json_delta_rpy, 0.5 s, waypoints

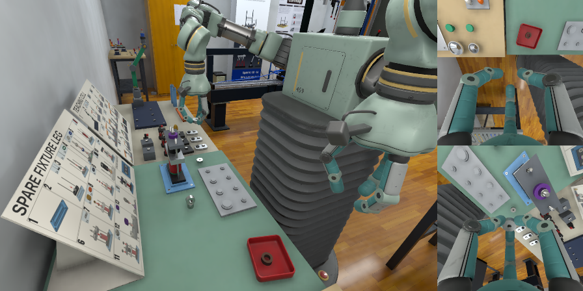R 444 -123 224, 0 0 -100, 34 -94 0, 18, tips 0 -17 146, 14 8 146, -16 9 146. L 339 355 290, -1 0 -100, 49 -87 0, 29, tips 0 23 146, 20 -11 146, -20 -11 146. Base. Camera 630 490 505, -35 -79 -51, -92 38 4

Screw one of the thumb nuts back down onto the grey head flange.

{"right": {"position": {"x": 69.7, "y": 37.7, "z": 2.9}, "rotation": {"roll": 0.3, "pitch": -0.5, "yaw": 62.7}, "grip": 0.02, "thumb": {"thumb_x": 0.0, "thumb_y": 13.2, "thumb_z": -6.4}, "index": {"index_x": -16.0, "index_y": -8.7, "index_z": -8.8}, "middle": {"middle_x": 15.1, "middle_y": -9.6, "middle_z": -8.9}}, "left": {"position": {"x": -0.1, "y": 0.2, "z": 0.0}, "thumb": {"thumb_x": 0.0, "thumb_y": -0.6, "thumb_z": -0.1}, "index": {"index_x": 0.0, "index_y": -0.1, "index_z": 0.0}, "middle": {"middle_x": -0.1, "middle_y": 0.2, "middle_z": 0.0}}, "base": {"forward": 0.0, "left": -0.1, "turn_left": 0.0}}
